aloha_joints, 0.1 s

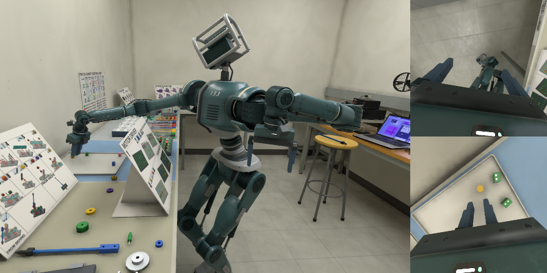R joints 70 36 -67 44 -126 74 -124, 644 -439 43, 22 -25 -94, -74 -67 0, 23. L joints 89 128 -69 141 -73 102 -123, 162 426 224, 0 -1 -100, 66 -75 1, 110. Torso joints 377. Base. Camera 683 848 500, -53 -80 -29, -84 54 5
[1.556, 2.233, -1.199, 2.462, -1.273, 1.783, -2.152, 1.00, 1.216, 0.625, -1.162, 0.764, -2.191, 1.299, -2.168, 0.20, 0.377, 0.000, 0.000, 0.000]

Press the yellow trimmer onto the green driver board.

[1.556, 2.233, -1.201, 2.461, -1.275, 1.782, -2.155, 1.00, 1.216, 0.626, -1.162, 0.766, -2.191, 1.300, -2.167, 0.20, 0.377, -0.002, -0.028, 0.023]
